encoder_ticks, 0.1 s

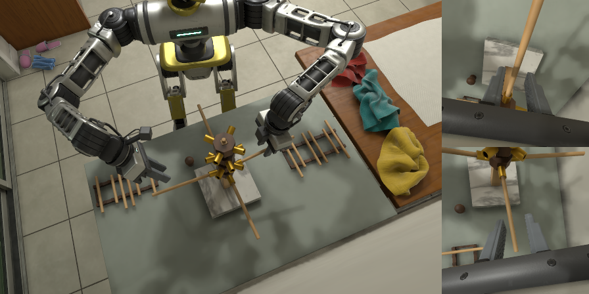R joints 85 36 -59 82 -81 87 -69, 535 -110 291, 15 54 -83, 87 32 37, 30. L joints 104 46 -94 97 104 -86 -23, 469 178 219, 5 -16 -99, 96 27 0, 30. Torso joints 340. Base. Camera 810 37 1005, -42 2 -91, 12 99 -4
3019,2456,1377,2977,1122,3042,1267,30,3231,2572,981,3154,3231,1069,1788,30,340,0,0,2048

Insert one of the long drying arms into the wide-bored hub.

3019,2456,1377,2976,1122,3042,1266,30,3248,2567,1001,3113,3252,1030,1733,30,340,0,0,2048
